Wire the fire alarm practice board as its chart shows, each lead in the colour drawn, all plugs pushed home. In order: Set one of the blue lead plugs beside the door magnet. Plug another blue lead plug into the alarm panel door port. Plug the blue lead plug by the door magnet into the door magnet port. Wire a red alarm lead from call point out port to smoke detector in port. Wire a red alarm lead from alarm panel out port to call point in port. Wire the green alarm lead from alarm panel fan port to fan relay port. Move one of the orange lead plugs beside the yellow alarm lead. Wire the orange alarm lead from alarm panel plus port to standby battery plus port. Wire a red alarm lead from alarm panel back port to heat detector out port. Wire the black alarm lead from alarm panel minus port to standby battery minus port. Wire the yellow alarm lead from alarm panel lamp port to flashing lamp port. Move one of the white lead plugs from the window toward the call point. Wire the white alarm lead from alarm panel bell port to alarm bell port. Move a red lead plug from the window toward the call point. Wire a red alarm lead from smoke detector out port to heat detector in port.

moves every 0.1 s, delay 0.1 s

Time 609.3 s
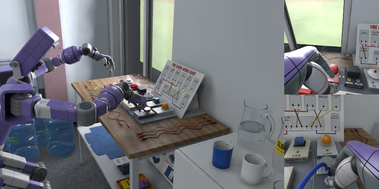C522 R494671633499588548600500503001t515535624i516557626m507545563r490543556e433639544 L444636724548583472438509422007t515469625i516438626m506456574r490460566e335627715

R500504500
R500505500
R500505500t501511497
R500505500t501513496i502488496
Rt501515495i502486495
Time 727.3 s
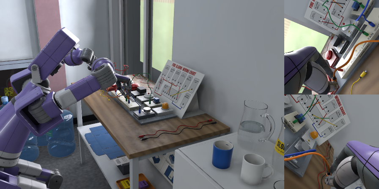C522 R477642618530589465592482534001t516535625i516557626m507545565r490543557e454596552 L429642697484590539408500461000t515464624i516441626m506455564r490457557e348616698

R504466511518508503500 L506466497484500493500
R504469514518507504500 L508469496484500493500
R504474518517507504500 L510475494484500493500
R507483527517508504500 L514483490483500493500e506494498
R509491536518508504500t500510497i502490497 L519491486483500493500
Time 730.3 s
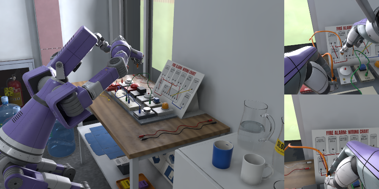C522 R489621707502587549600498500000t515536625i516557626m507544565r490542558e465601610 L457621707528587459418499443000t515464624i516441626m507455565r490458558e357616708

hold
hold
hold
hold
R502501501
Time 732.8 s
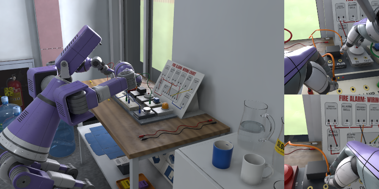C522 R487663713500587549600498503000t516536625i516558627m507545563r490543556e477621614 L455663712529587460420499440000t515464624i516442625m507455563r490457556e347632711

hold
hold
hold
R500505501501500497500 L502505497t500491497
R500511502502500496500 L504511494501500500500
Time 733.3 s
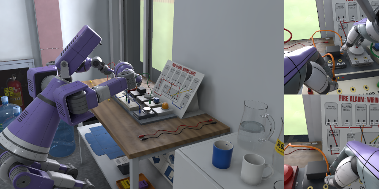C522 R487663713500587549600498503000t516536625i516558627m507545563r490543556e477621614 L455663712529587460420499440000t515464624i516442625m507455563r490457556e347632711

R499515504502500497500t500511496i501488496m500500499 L505515493
R499515505 L504515494
R500513503501500499500 L502513497
R500510500 L500511499
R500508500 L500508499500500500500
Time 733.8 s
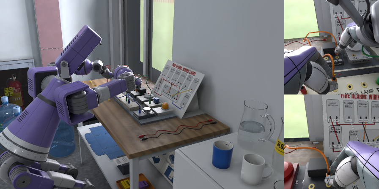C522 R487669715504586552600494503000t515536625i516558627m507545563r490543556e476625616 L457669710529587461420500440000t515463624i516441625m507455563r490457556e348634711

R500505500 L500506500t501490497i502510497m500500499
R500504500 L500505501t501488496i502512496
R500505500 L500505500t501491497i501509497
R500506500t501512496i502487495 L500506500t501489496i501511496
R500507500t501514496i503485495 L500507500t501487496i502513496
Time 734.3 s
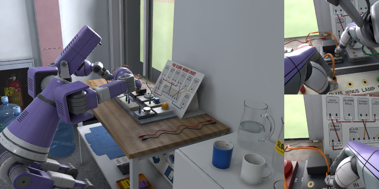C522 R487672715504585552600493503000t515536624i516558627m507545562r490543556e476626616 L457672710529588461420500440000t515463624i516442625m507455563r490457556e348635711

R500507501t501516495i503483494 L499508501t501485495i503515495
R500508501t501518494i503482493 L499509500t501483494i503517494
R500509501t500519493i503479492 L500509500t501482493i503519492
Rt501521492i504477490 L500509500t501481493i503520492
R500506500 L500507500
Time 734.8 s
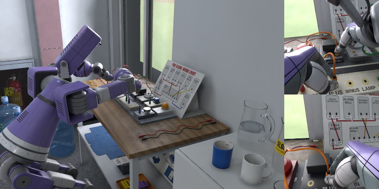C522 R487673715504585553600493503000t517537625i516557626m507545562r490543556e476627616 L457673710530587462420501440000t517462624i516442626m507455562r490457556e348635711

R500505500 L500505500
R500504501t500521492 L500504500
hold
hold
hold
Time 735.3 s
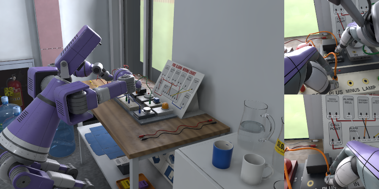C522 R487673715504585552600493503000t516537625i516557626m507545562r490543556e476627615 L457673710530587461420501440000t517462624i519442626m507455562r490457556e348635711

hold
R500503500t500511496i502489496 L500502500t500483493i501519492m500500501r500500501
R500501500500500500500t501500500i500499500 L500501500500500500500t499492497i500511496m500501505r500502504
Rt500499500i500501500e499495501 L501500500t498503500i498501499m500502508r500502508
Rt500499500i500501500 Lt498506500i497496500m500500506r500500507
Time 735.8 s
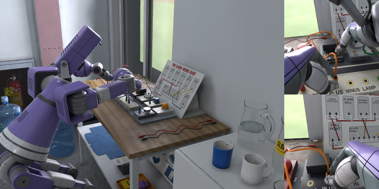C522 R487673715504585552600493503001t517536625i516558627m507545562r490543556e476627615 L457673710530587462420501440000t517463624i519442626m507456566r490458558e348635711

R500501501499500501500t500498500i500501500 Lt498505500i498495500m499500506r500501506
R501500501499500502500t500498500i500502500 L500501501499500500500t499504500i498496500m499500505
R501500501499500503500t499495500i499505499m500499504r500498504 Lt500501500i499499500m500500502
R501501501499500504500t499498500i499504499r500499505 L500499500499500499500m500500501r500500501
R500501501499500504500i500502499m500499508r500499505 L500499500499500499500r500500501
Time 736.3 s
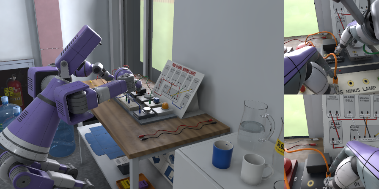C522 R488673715501586551600497503007t516531625i515562626m507544565r490542558e476626616 L457673710530587461420500440007t515469624i516437626m506457574r490460566e348635711

R500500500499500502500m499500505r500499506 L500500500499500500500
R500500500499500501500i500499500 L500500500499500500500
Rm500500502r500499504 L500500500r500500499
Rm500500502
Rm500500502
Rm500500502
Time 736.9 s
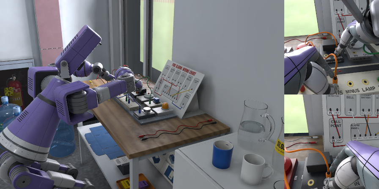C522 R488673715499587550600500503007t516531625i515562626m506544572r490540566e476626616 L457673710530586460420500440007t515469624i516437626m506457574r490460566e347636710

Rm500500502
L499501500
hold
R499501500
hold
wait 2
